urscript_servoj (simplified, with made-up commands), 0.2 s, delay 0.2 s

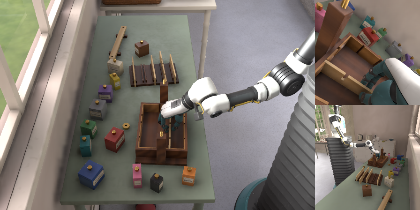R joints 17 3 77 -18 -59 32, 541 -311 52, 3 -4 -100, 88 -47 5, 9, tips 15 33 125, 24 58 126, 7 58 126, -10 43 56, -22 42 51. Torso joints 427. Base. Camera 954 463 1030, -30 -65 -70, -91 42 0
servoj([0.2917, 0.0595, 1.3461, -0.3137, -1.0365, 0.5637])
rq_move(230)
set_thumb([0.015, 0.033, 0.125])
set_index([0.024, 0.058, 0.126])
set_middle([0.007, 0.058, 0.126])
set_ring([-0.010, 0.043, 0.056])
set_little([-0.022, 0.042, 0.051])
set_torso([0.427])
set_base([0.000, 0.000, 0.0000])

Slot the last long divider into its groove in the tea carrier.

rq_move(205)
set_thumb([0.015, 0.030, 0.125])
set_index([0.023, 0.064, 0.126])
set_middle([0.007, 0.065, 0.126])
set_ring([-0.010, 0.040, 0.064])
set_little([-0.022, 0.039, 0.058])
set_base([0.000, 0.000, 0.0005])
